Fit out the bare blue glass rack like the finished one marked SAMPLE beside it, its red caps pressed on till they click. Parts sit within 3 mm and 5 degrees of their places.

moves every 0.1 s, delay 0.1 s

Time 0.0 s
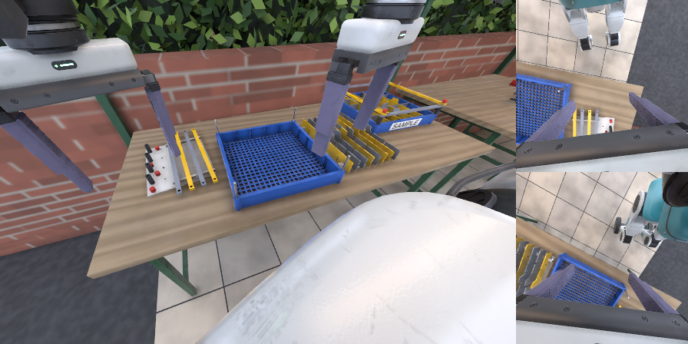C544 R538546321500600500422500438128e606494293 L445551305500600500422500438128e411496239 E462544

hold
R500497500 L500497500
R500491500e500491500 L500491500e500491500
R500483500e500482500 L500483500e500482500
R500477500e500478500 L500477500e500478500
R500475500e499478499 L500475500e501478500
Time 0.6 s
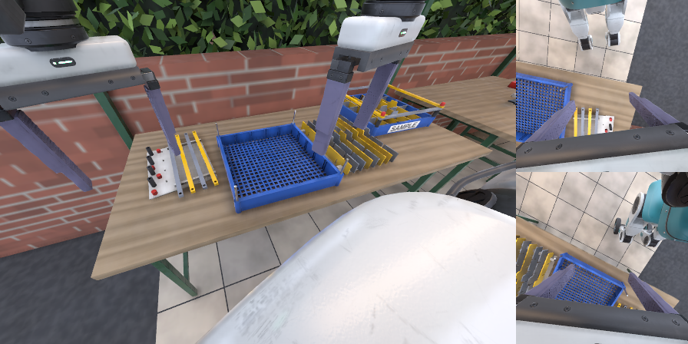C544 R538546321500600500422500438128e606495293 L445550305500600500422500438128e411497239 E462544

R500476500e499478499 L500477500e501479500
R500480500e500480500 L500480500e500480500
R500483500e501481501 L500482500e499481500
R500488500e502483502 L500487500e498482500
R500494500
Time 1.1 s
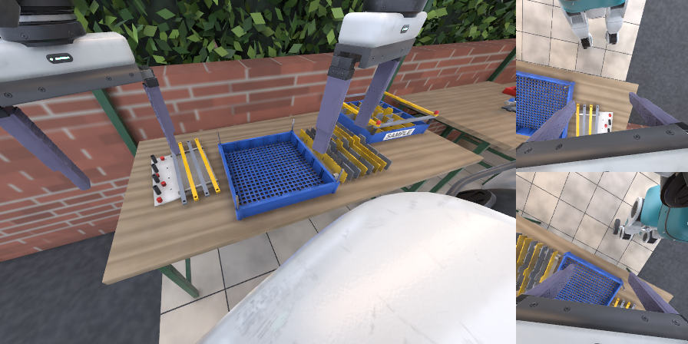C544 R538545321500600500422500438128e606495293 L445550305500600500422500438128e411497239 E462544

hold
hold
hold
L500499500
R500500500 B500500499
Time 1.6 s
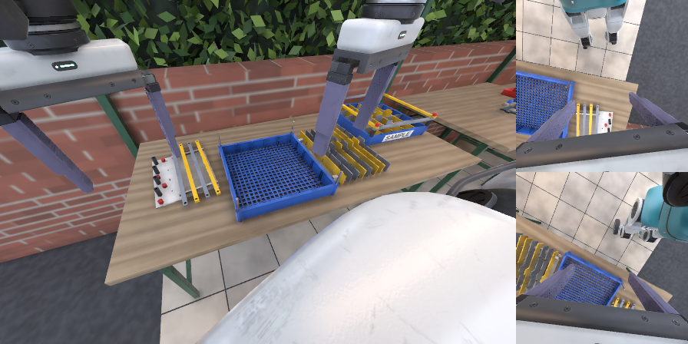C544 R538546321500600500422500438128e606494293 L445551305500600500422500438128e410496239 E462544

B498500492
B495500480
B491500466
L502499500 B488500454
R502500499 B486501444
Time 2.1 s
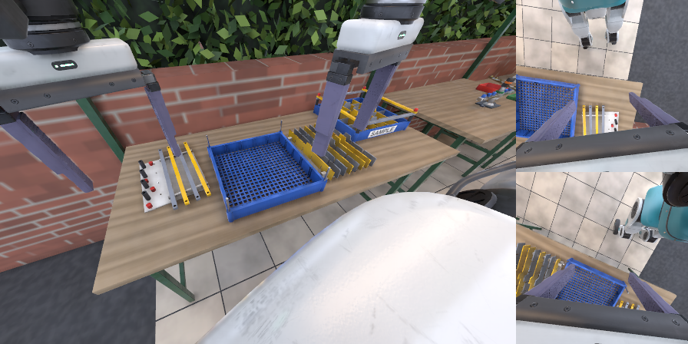C544 R538546321500600500422500438128e604494295 L445551305500600500422500438128e410496238 E462544

B484501436
B482501430
L501500500 B481501427
B482502427
B482502429
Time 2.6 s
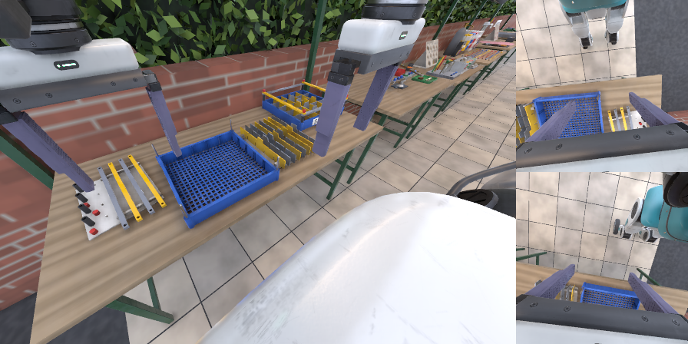C544 R539546321500600500422500438128e603495297 L445551305500600500422500438128e409496238 E462544

B483501434
B485501441
B488501450
B491500461
L498500499 B494500474
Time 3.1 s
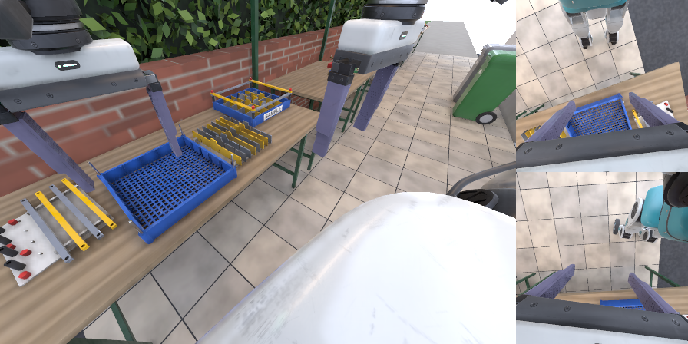C544 R539546321500600500422500438128e605495295 L445551305500600500422500438128e410496239 E462544

R499500501 B497500488
L498500500 B504500497
B515500497
B527500493
B539499489
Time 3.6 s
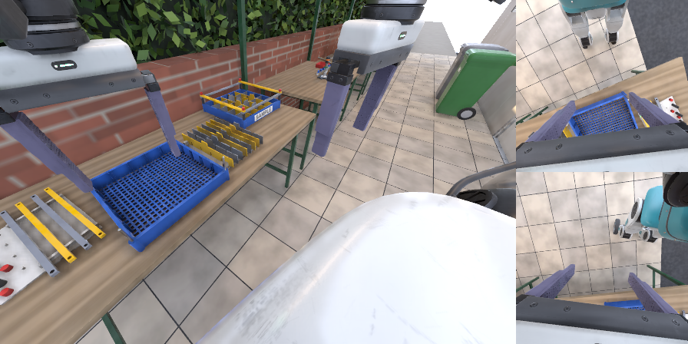C544 R538546321500600500422500438128e607495293 L444551305500600500422500438128e411496238 E462544

B549499487
R499500501 B556499485
B560499483
L500500500 B562499483
B561499484
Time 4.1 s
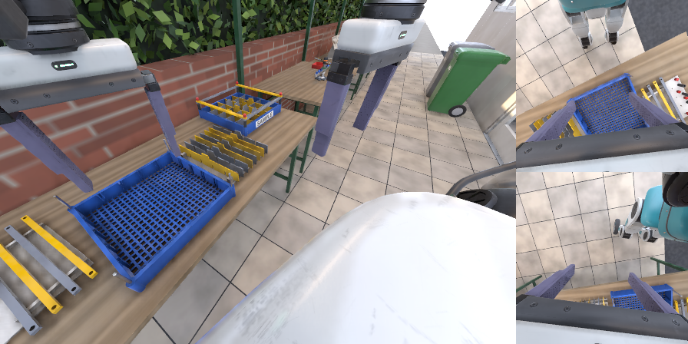C544 R538546321500600500422500438128e608494291 L444551305500600500422500438128e413496236 E462544

B556499485
R500500500 B549500486
B540500489
B529500492
B516500495
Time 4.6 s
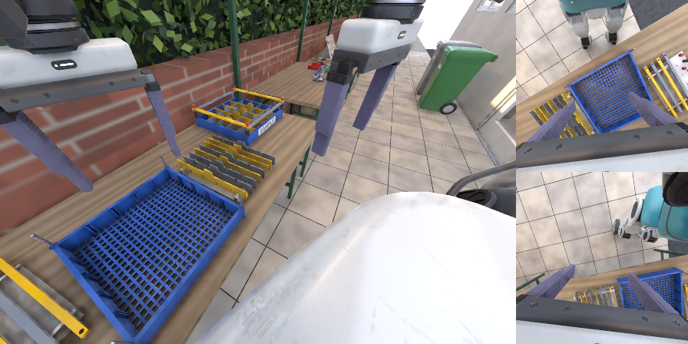C544 R538546321500600500422500438128e607494292 L445551305500600500422500438128e412496238 E462544

B505500501
B501500512
B503500527
B507500542
L497501501 B510500554
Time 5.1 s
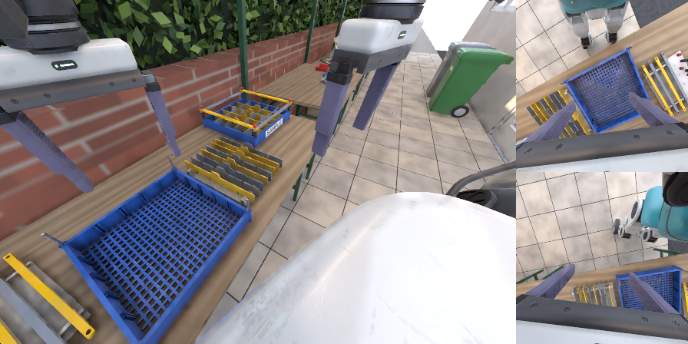C544 R538546321500600500422500438128e607494291 L444551305500600500422500438128e411496241 E462544

R498500500 B511501563
B511501568
B511501569
B511500566
B510500559
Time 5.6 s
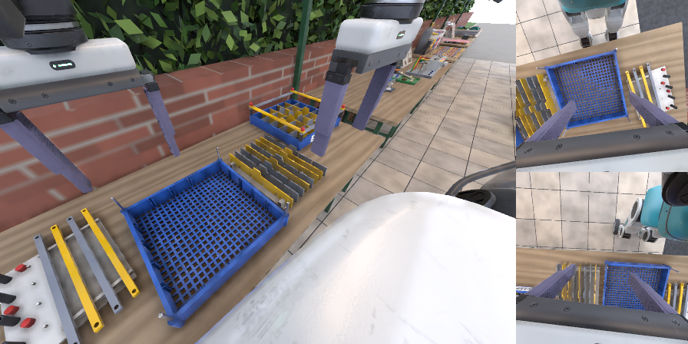C544 R538546321500600500422500438128e608494290 L444551305500600500422500438128e411496241 E462544

B508500549
B506500536
R501500500 B503500521
hold
R502500500 L502500500
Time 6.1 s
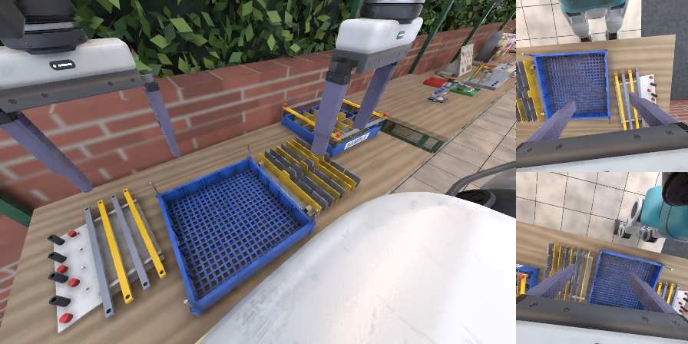C544 R538546321501600500422500438128e606494293 L444551305500600500422500438128e411496239 E462544

hold
hold
hold
R509501500500504500500 L495501493
R521501499500508500500 L489503485
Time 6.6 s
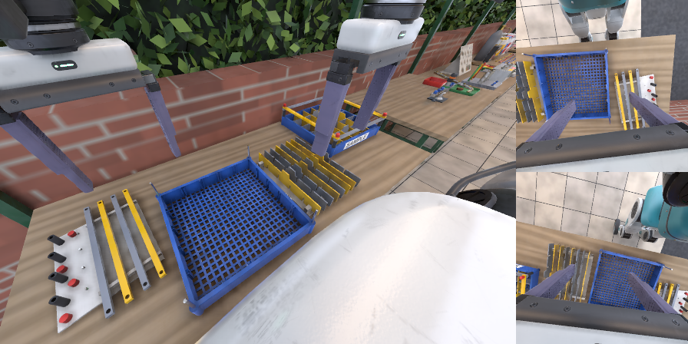C544 R539546321500600500421500439128e606494293 L444551305500600500422500438128e411496239 E462544

R536502499500513500500e521518478 L480505475
R548504499500518500500e522513460 L472507466
R558504498500522499500e522513450 L466508458
R565504498500525499500e518514447 L463509453
R567506498500526499500e512513448 L461510451
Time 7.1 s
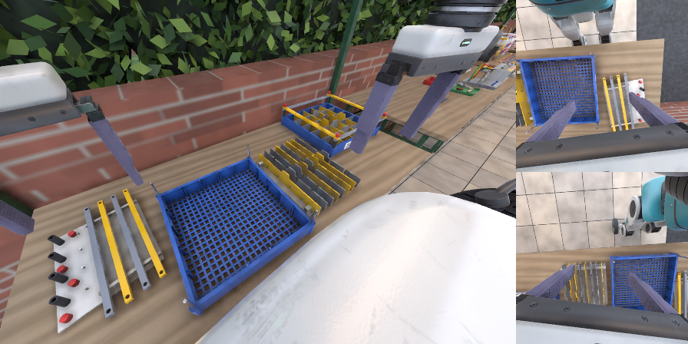C544 R563548321499600500406499467128e617504278 L430555287500600501422501438128e396498224 E462544

R568507498500526498500e508515456 L461510451
R566511498500528498500 L460510451
R563516499500530498500 L460510451
R555522499500531498500 L460510451e488518444
R545529498500532498500 L460509451
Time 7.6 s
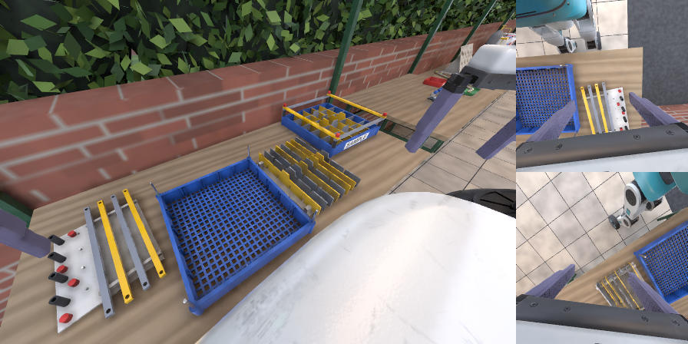C544 R598555320499600499402499519128e621512254 L408560260500600501422501438128e381507194 E462544

R533537499500532498500 L460509451
R522543500500532498500 L461510451
R511548503501532498500 L463509454
R503551506501531499500 L466508459
R497547515500531500500 L474506470
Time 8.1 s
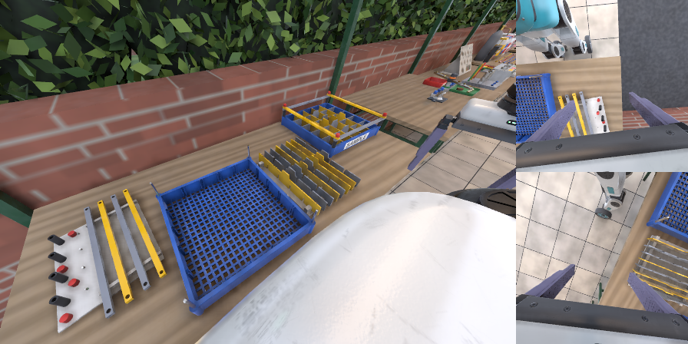C544 R611578320500600500431500572128e621515246 L388565234501600501422501438128e381520165 E462544

R493541526500531500500 L483504480
R489531541500530499500e506505544 L491502491
R485521553501529499500e502502557
R478513558501528500500
R470509557501527500460
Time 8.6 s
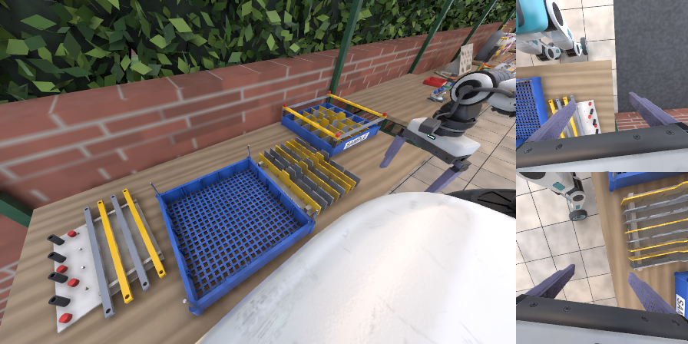C544 R605596341500600499481501598128e623516266 L381567227500600500422500438128e383526156 E462544

R459508550501527500460
R450508541501528500460
R443508533501528500460
R439509526501527500460
R438509521501526500460
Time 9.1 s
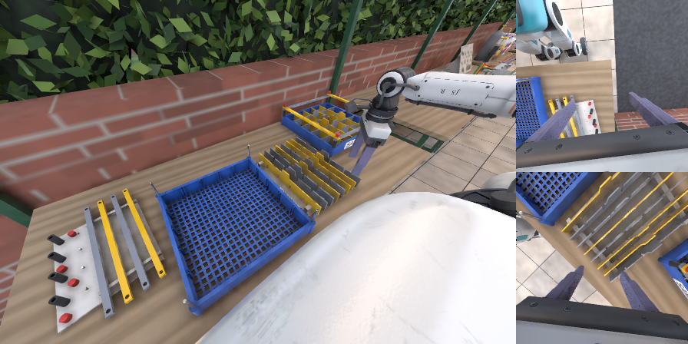C544 R579601364500600499533501594076e616523297 L381567227500600500422500438128e383525156 E462544

R437509519501526500460
R437509519500526500475
R437510519500525500500e462532539
R443516516501523500500e462525532
R452522513501519500500
